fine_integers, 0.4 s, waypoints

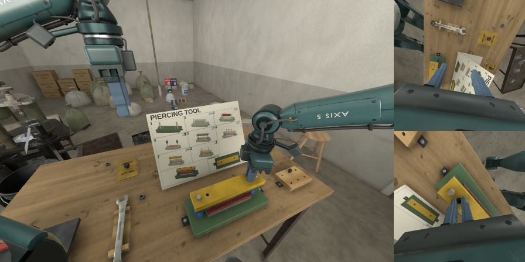R 439 -81 120, 0 0 -100, -99 -12 0, 11. L 367 259 359, 0 0 -100, 82 57 0, 58. Base. Camera 116 21 474, 83 20 -53, 23 -97 0
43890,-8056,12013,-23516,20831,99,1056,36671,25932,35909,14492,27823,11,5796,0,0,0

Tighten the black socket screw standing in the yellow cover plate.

43962,-8019,12655,-28232,13658,10,2556,36682,25936,35906,14492,27822,11,5795,3,0,-2
